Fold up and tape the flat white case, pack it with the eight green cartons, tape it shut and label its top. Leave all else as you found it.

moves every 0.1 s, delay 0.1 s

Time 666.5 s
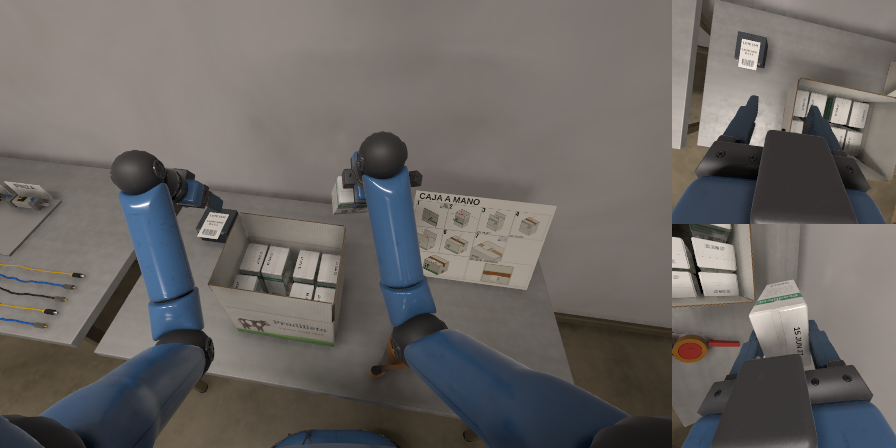C552 R511632378486585551486447584062e538639294 L424642376505587549599502486070e436643289 E500552

R450495474505461498500
R455506470504461498500
R461515469502461498500
R468528468499462497500
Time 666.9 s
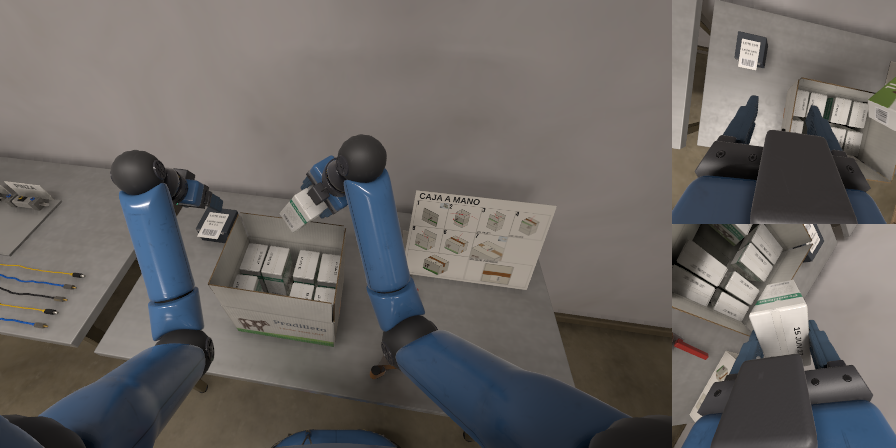C552 R489631367461584538439445558062e535639293 L424642376505587549599502486070e437643289 E500552

R474536470498465496500
R483535476497472496500
R491525483498481497500
R497513490499491499500
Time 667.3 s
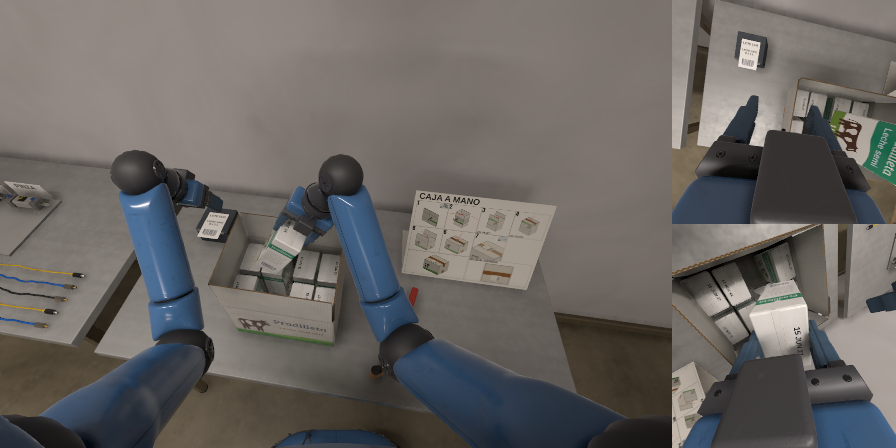C552 R477646355454588512415452521062e533641290 L424642376505587549599502486070e437643289 E500552

hold
hold
hold
R501496499500500502500
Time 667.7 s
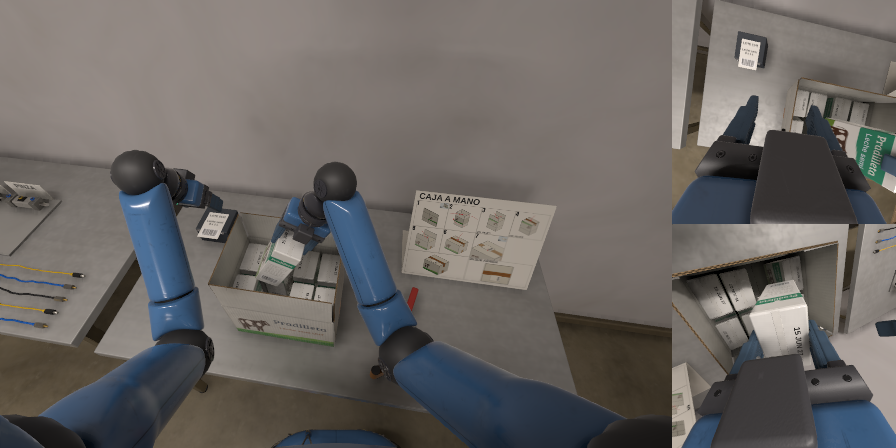C552 R476650353455589507412454514062e533641289 L424642376505587549599502486070e437643289 E500552

hold
L500498498
R500496499501500502500
hold
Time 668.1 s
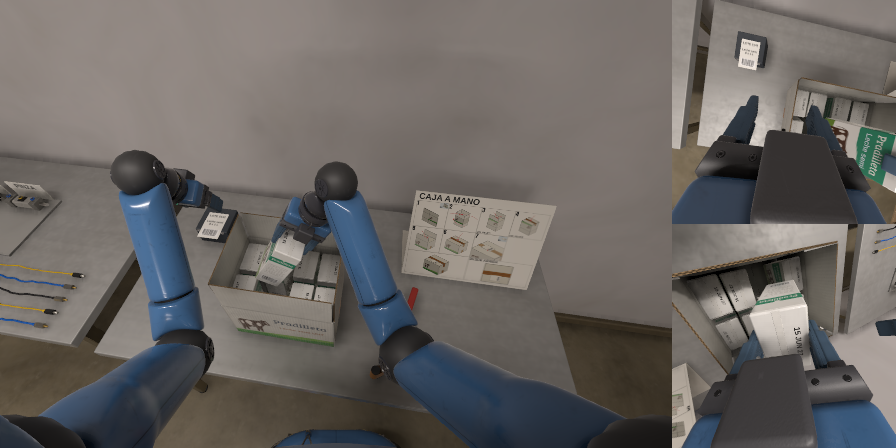C552 R476650353454589507412454514062e533641289 L424642376505587549599502486070e437643289 E500552

hold
hold
R494503496500500498500
R487511493499500494500
